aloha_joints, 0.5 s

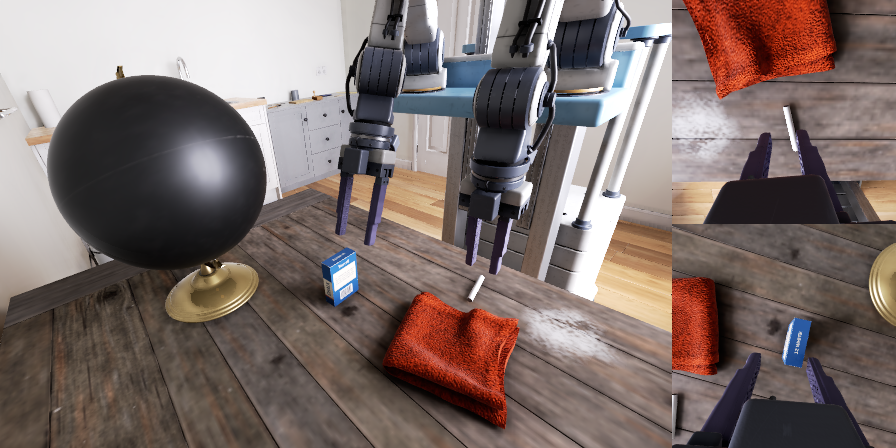R joints -30 54 83 -16 27 32, 799 82 125, 32 4 -95, 20 -98 3, 48. L joints 9 47 110 3 27 -5, 673 239 78, -6 -3 -100, 11 -99 2, 26. Torso joints 736. Camera 1092 426 381, -53 -71 -46, -77 63 -9
[0.151, 0.819, 1.920, 0.046, 0.463, -0.085, 0.32, -0.529, 0.937, 1.446, -0.285, 0.476, 0.561, 0.60, 0.736]

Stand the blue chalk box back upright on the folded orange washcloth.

[0.119, 0.820, 1.960, 0.024, 0.451, 0.106, 0.32, -0.514, 0.924, 1.503, -0.399, 0.404, 0.788, 0.60, 0.736]
